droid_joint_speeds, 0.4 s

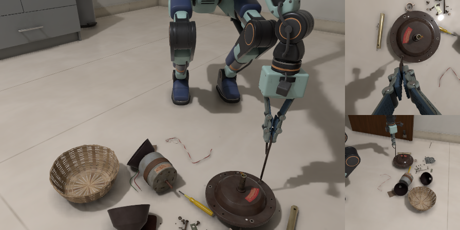R joints 15 88 31 74 -67 35 -123, 578 50 213, 5 -2 -100, -16 -99 1, 4. Torso joints 5. Camera 1139 -259 636, -85 7 -53, 8 100 0

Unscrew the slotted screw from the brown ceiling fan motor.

[0.14, 0.07, 0.16, -0.02, -0.10, 0.09, -1.17, 1.00, 0.000]
